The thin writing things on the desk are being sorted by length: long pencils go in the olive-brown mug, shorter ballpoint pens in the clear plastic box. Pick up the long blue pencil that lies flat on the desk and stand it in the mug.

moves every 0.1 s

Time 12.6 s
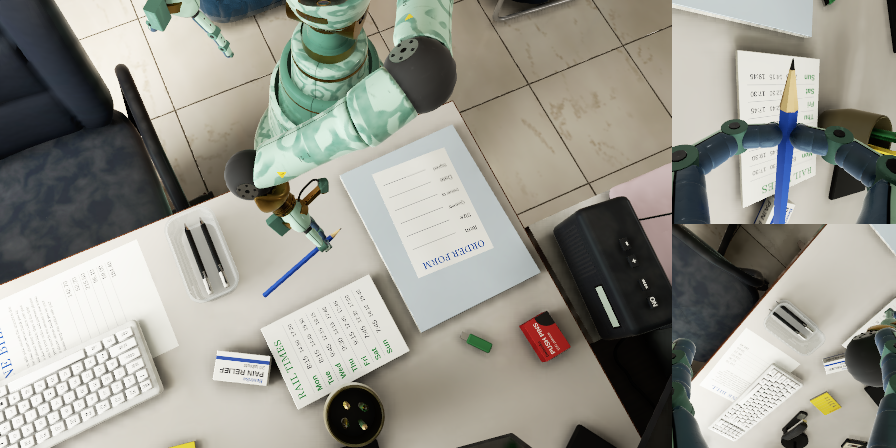C574 R458645350500600500593500464083t500450596i500549597e424616401 L499703300560570462526438426003t500508584i500494585e525645339

L510478472497518481500e498501500
L510480472496518480500e501504499
L509481473496519480500e504505498
L509482474497518481500e508507497
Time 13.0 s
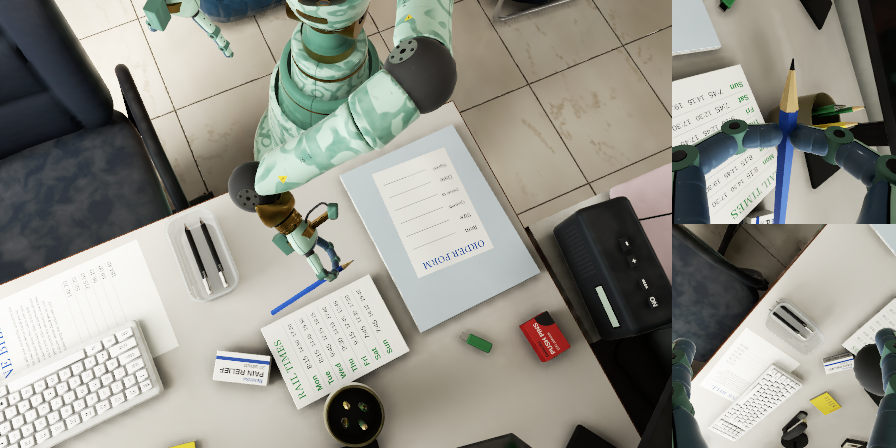C574 R458645350500600500593500464083t500450596i500549597e424616401 L502695289564552444490433427003t500508584i500494585e526645338

L509484474497518481500e509509496
L508485475496519481500e513508497
L508486477496519481500e514508497
L507488478497518481500e514509497
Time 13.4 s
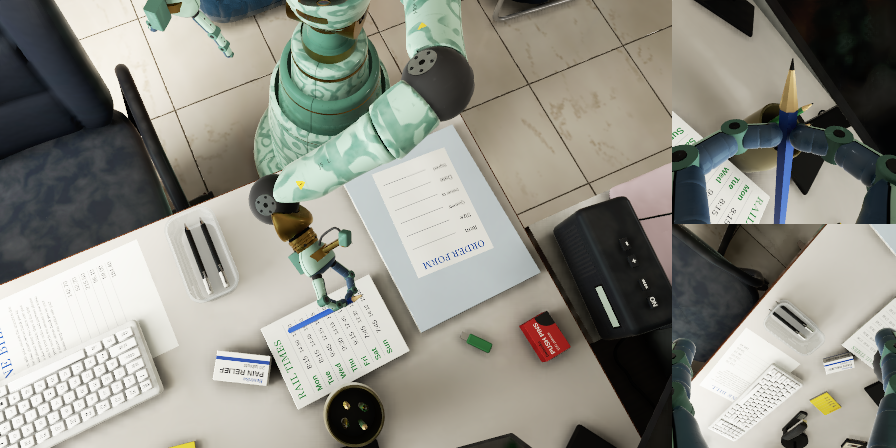C574 R458645350500600500593500464083t500450596i500549597e424616401 L506687275556528422447440441003t500508584i500494585e532648337

L507489478497518480500e516509498
L507490480496519480500e518510498
L506491482496519481500e520510499
L505492483496518481500e519510500
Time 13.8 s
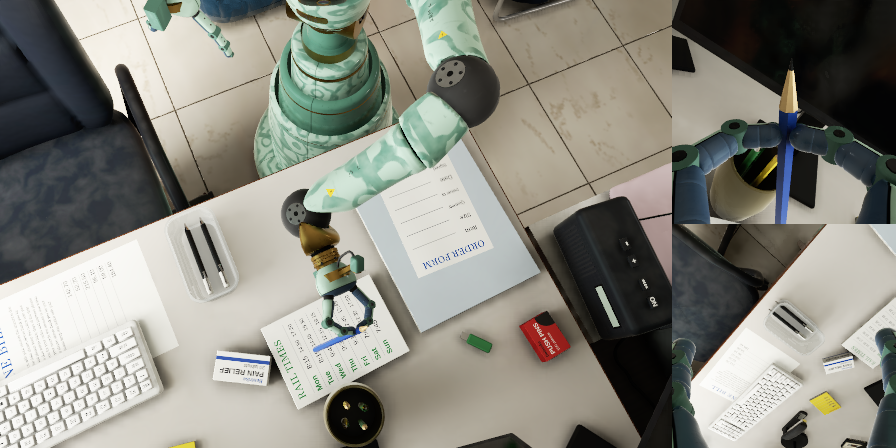C574 R458645350500600500593500464083t500450596i500549597e424616401 L509682265537509408417458463003t500508584i500494585e541652337

L504494484496518481500e520512501
L504496486497519481500e522512502
L504496489497518482500e519510502
L502497491497515484500e514509502
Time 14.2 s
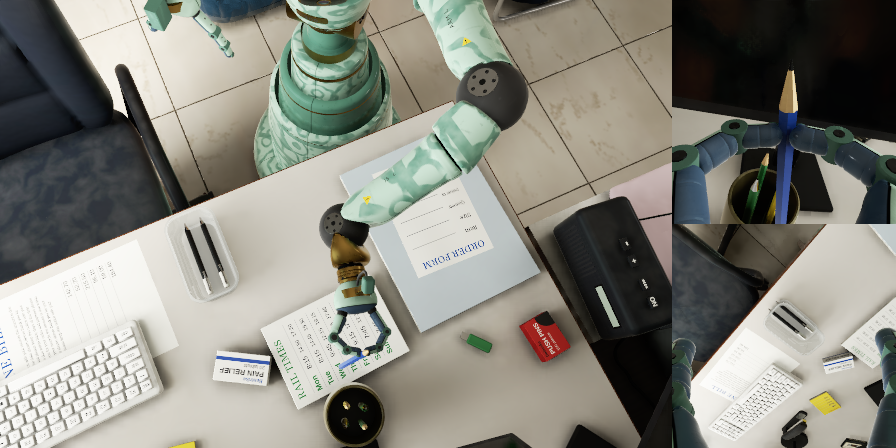C574 R458645350500600500593500464083t500450596i500549597e424616401 L510680258511497401402484490003t500508584i500494585e551656338

L501499494497513487500e512509502
L501498496498510490500e508504502
L500498498499506493500e503501501
hold
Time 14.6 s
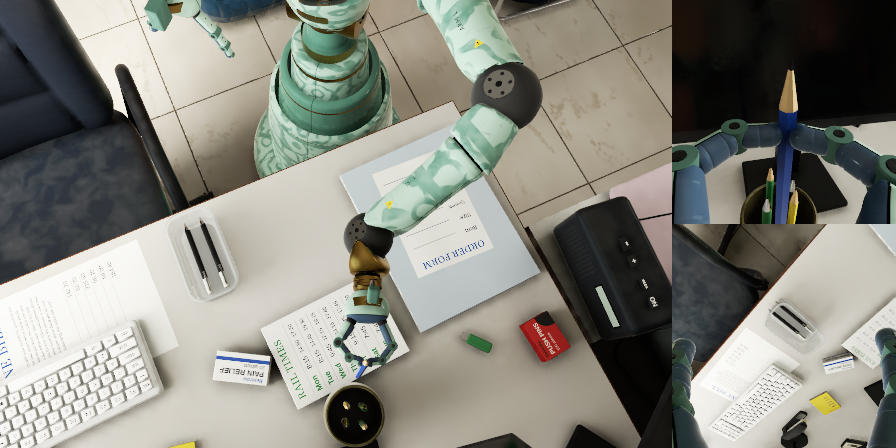C574 R458645350500600500593500464083t500450596i500549597e424616401 L510680255495494400400500505003t500508584i500494585e555658339

L500499502
hold
hold
hold
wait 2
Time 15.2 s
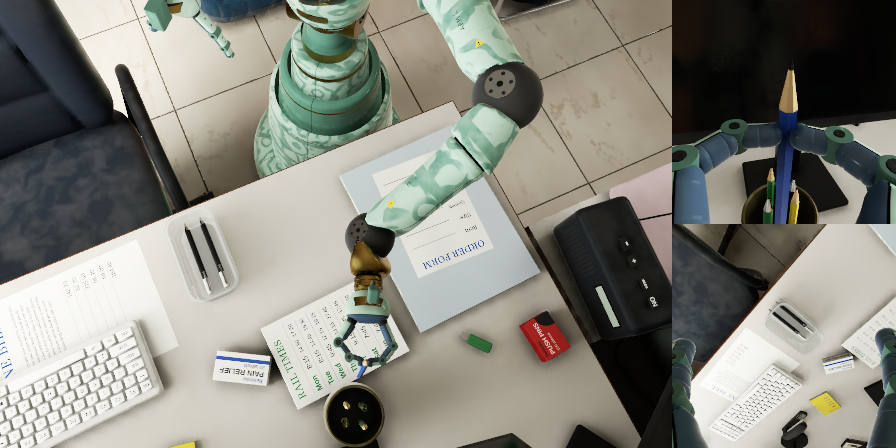C574 R458645350500600500593500464083t500450596i500549597e424616401 L510680256495494400400500505003t500508584i500494585e555658339

L499498502
hold
hold
hold
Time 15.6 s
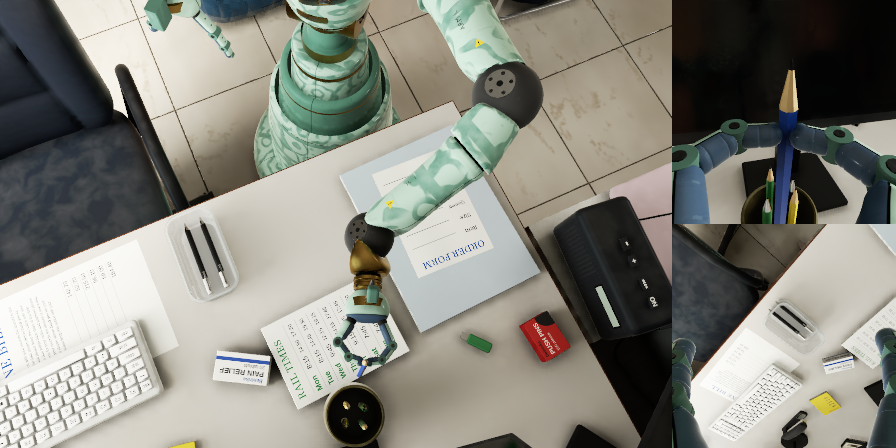C574 R458645350500600500593500464083t500450596i500549597e424616401 L510680256495494400400500505003t500508584i500494585e555658339

L499499495
L498500488
L498503485500501500500
L498506485
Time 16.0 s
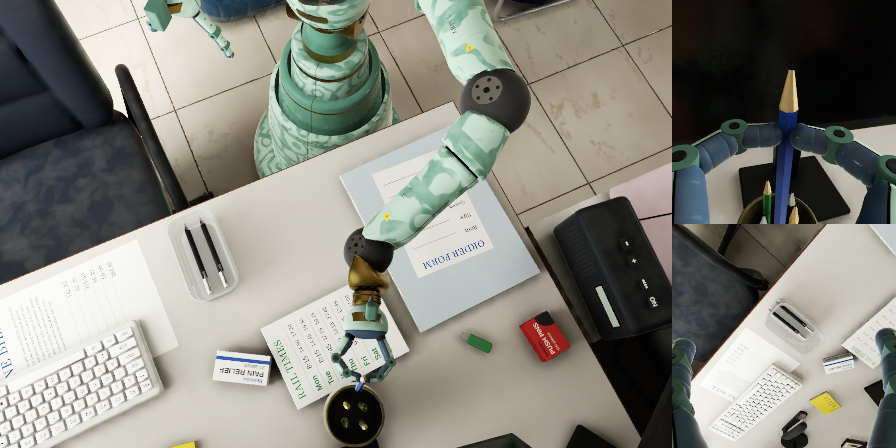C574 R458645350500600500593500464083t500450596i500549597e424616401 L509681250494494400400500506003t500508584i500494585e552659337

L498512490
L499519495
L499524498499501501500
L500527500e492523498
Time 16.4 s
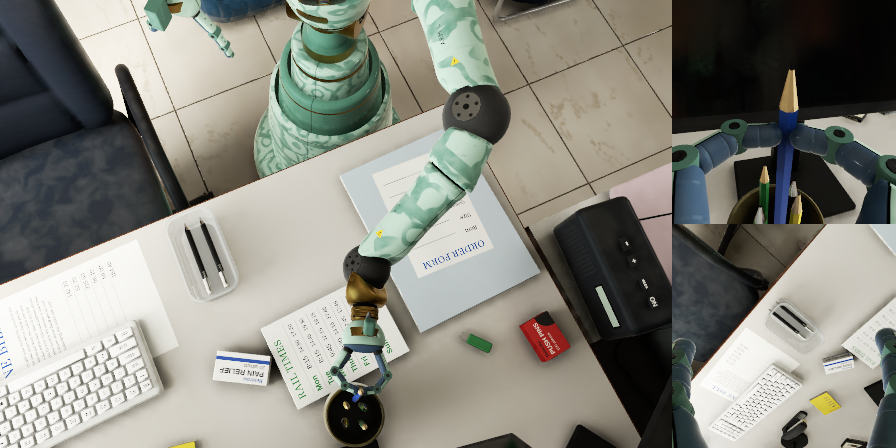C574 R458645350500600500593500464083t500450596i500549597e424616401 L509691247493493400400499507003t500508584i500494585e547665336

L500528502500500500500
L500529502
L500529502
L500528502
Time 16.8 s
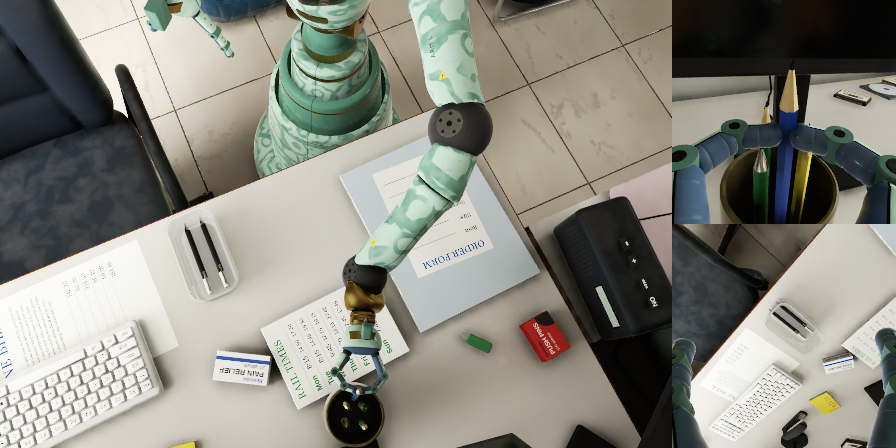C574 R458645350500600500593500464083t500450596i500549597e424616401 L509704247493494400400500507003t500508584i500494585e544675336

L500523502
L499518502
L500512502
L500507502
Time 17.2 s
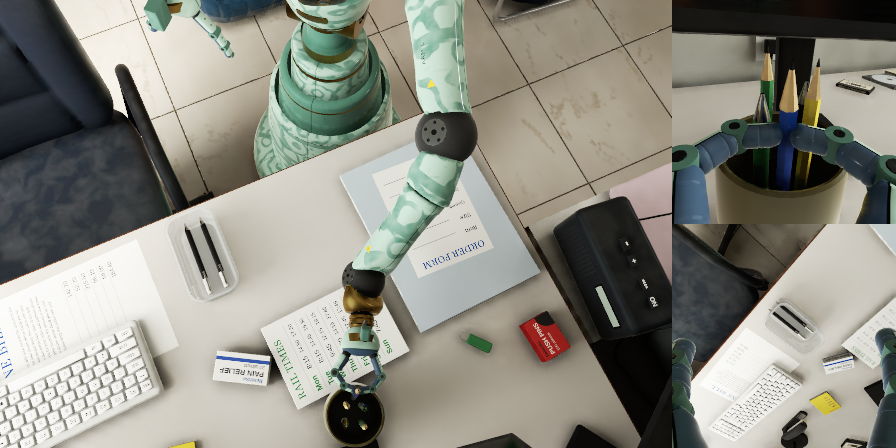C574 R458645350500600500593500464083t500450596i500549597e424616401 L509712247493494400400500507003t500508584i500494585e540681336

L500503502
hold
hold
L500499501t500496498i500507496
Lt500500499i500501500
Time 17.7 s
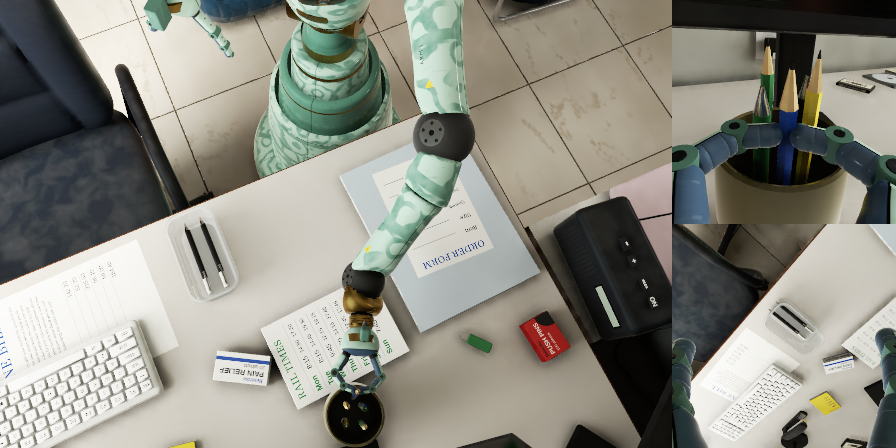C574 R458645350500600500593500464083t500450596i500549597e424616401 L509713247493493400400500507003t500508584i500494585e540681336

Lt500502500i500498500
Lt500504500i500496500
Lt500510501i500489500
Lt500508501i500490500
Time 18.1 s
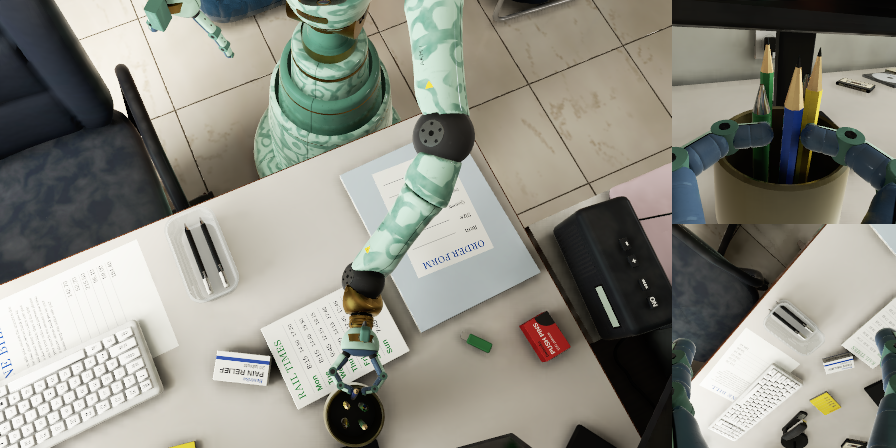C574 R458645350500600500593500464083t500450596i500549597e424616401 L509713247493494400400500507016t500515585i500488585e540682336

Lt500505500
hold
hold
hold
L500496505
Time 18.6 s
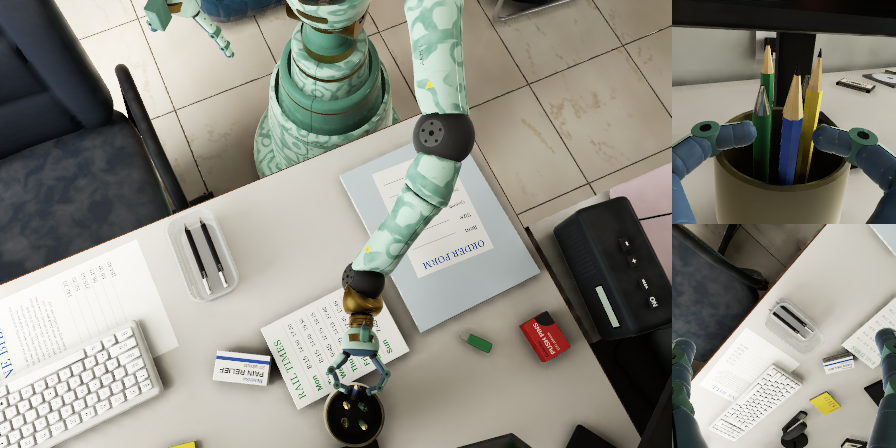C574 R458645350500600500593500464083t500450596i500549597e424616401 L509713247493494400400500507024t500518585i500483585e540682336

L501492511
L501484516
L501476521
L501468524
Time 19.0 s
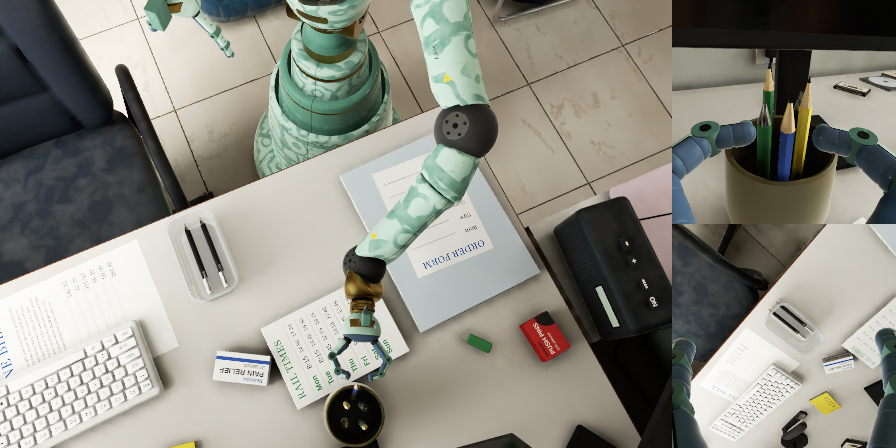C574 R458645350500600500593500464083t500450596i500549597e424616401 L509707253493494400400500507024t500518585i500483585e548675336

L501461524
L501460521
L501466516
L501477510
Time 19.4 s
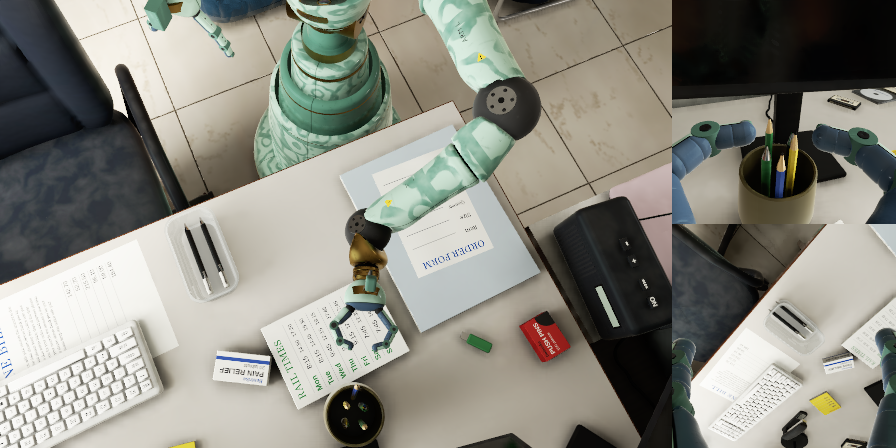C574 R458645350500600500593500464083t500450596i500549597e424616401 L510691262493494400400500507024t500518585i500483585e558666339

L500489505
Le497495499
hold
hold
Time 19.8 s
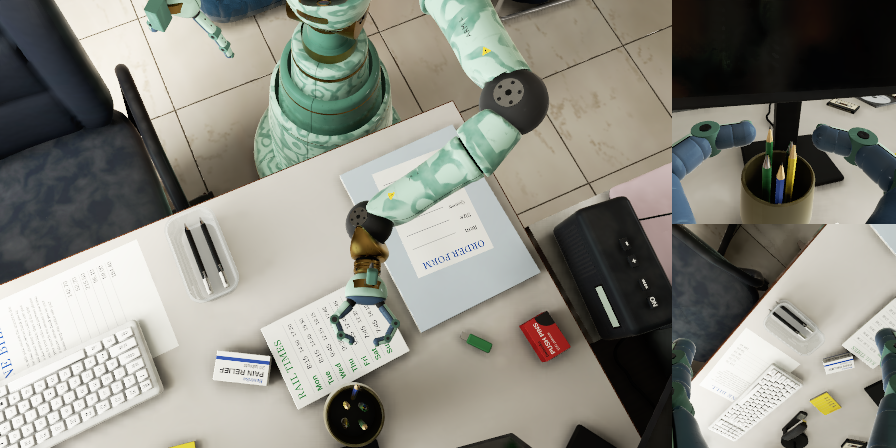C574 R458645350500600500593500464083t500450596i500549597e424616401 L510688263493494400400500507024t500518585i500483585e559663340

hold
hold
hold
hold
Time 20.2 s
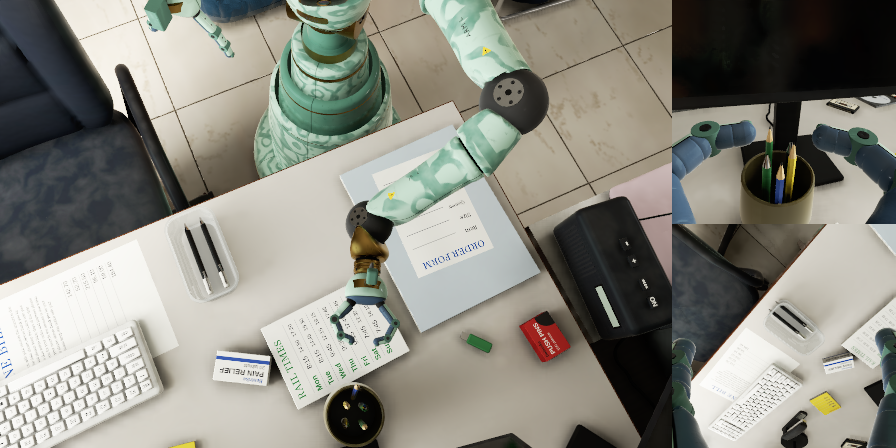C574 R458645350500600500593500464083t500450596i500549597e424616401 L510688263493494400400500507024t500518585i500483585e559663340

hold
hold
L500499501
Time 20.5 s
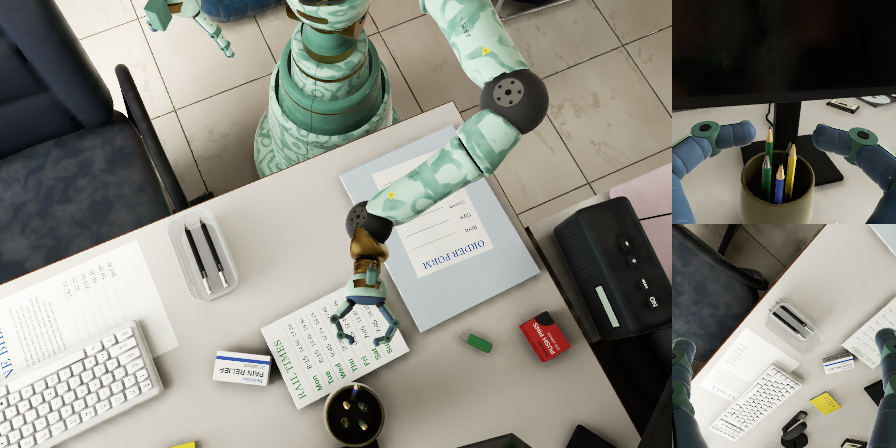C574 R458645350500600500593500464083t500450596i500549597e424616401 L510688263493494400400500507024t500518585i500483585e559663340

done
